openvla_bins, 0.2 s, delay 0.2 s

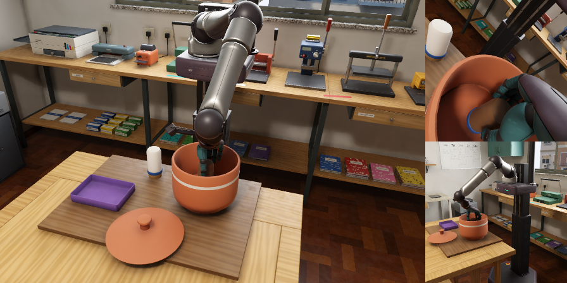R -26 79 1027, -4 87 49, 6 -49 87, 54, tips 15 13 125, 21 81 126, 3 82 126, -12 81 121, -28 83 110. Base. Camera 717, 4 -87 -49

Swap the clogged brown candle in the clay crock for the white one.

128 128 128 128 128 128 82 128 129 128 128 127 128 127 127 128 128 127 128 127 126 129 128 128 128
